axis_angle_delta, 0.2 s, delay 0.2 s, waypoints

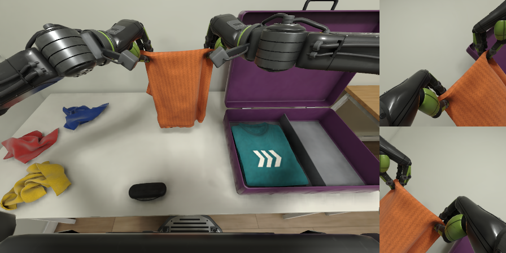R 541 -56 482, 60 26 -76, 69 33 65, 1, tips 21 31 123, 22 49 125, 3 45 124, -12 47 121, -28 49 109. L 539 124 472, 59 -24 -77, -72 28 -64, 4, tips 13 -28 123, 21 -47 125, 5 -47 126, -13 -48 122, -28 -49 110. Base. Head 0 52. Camera 98 0 675, 62 0 -79, 0 -100 0

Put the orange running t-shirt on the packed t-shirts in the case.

right position: 0.1 0.1 0.0; rotation: 0.39 0.76 0.52 0.2; gripper: 0.0; thumb: -0.1 3.4 -1.6; index: -0.3 -2.3 -1.2; middle: 0.2 -0.8 -0.5; ring: 0.0 0.0 0.0; little: 0.1 0.1 0.0
left position: 0.1 0.2 0.0; rotation: 0.30 0.95 -0.04 0.5; gripper: 0.0; thumb: 0.7 -3.7 -1.6; index: -0.2 1.9 -1.0; middle: 0.0 1.1 -0.7; ring: 0.0 0.1 -0.1; little: 0.0 -0.1 0.0
base: -1.2 -11.7 0.7
head: -0.1 0.1
